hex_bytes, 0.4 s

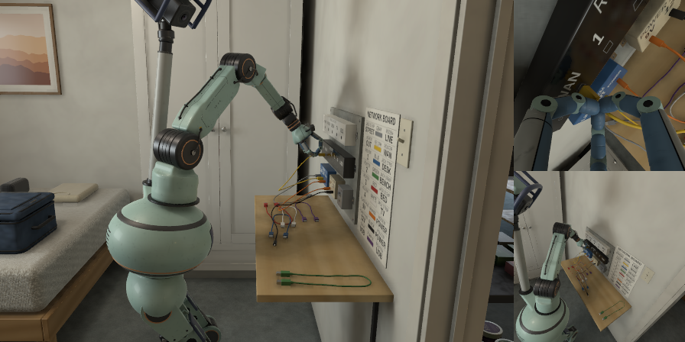R 265 312 1650, 63 78 -7, -78 62 -8, 0, tips 0 -8 131, 7 3 134, -8 2 134. Base. Camera 1344, 0 23 97, 100 -1 0

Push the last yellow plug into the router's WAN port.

7FF7BB828800800800F43800800800800800800800800800800800800
